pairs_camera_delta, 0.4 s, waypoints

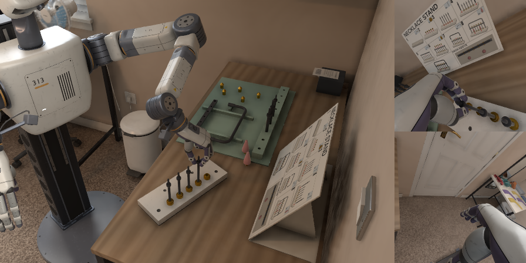R -432 174 838, 0 78 62, 39 57 -72, 96, tips 15 -12 123, 21 106 124, 4 106 125, -13 107 122, -28 104 102. L 3 93 1115, 0 79 62, -100 -3 4, 8, tips 15 -35 125, 24 -58 125, 7 -58 125, -10 -41 61, -21 -40 55. Base. Camera 897, -1 -78 -62

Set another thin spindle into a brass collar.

R: position x=+0 y=+0 z=+0 | L: position x=-2 y=+8 z=+4 grip=-8 thumb thumb_x=+0 thumb_y=-6 thumb_z=-2 index index_x=-1 index_y=+3 index_z=+0 middle middle_x=+0 middle_y=+4 middle_z=-2 ring ring_x=+0 ring_y=+0 ring_z=+0 little little_x=+0 little_y=+0 little_z=+0 | base forward=+0 left=+0 turn_left=+0.0
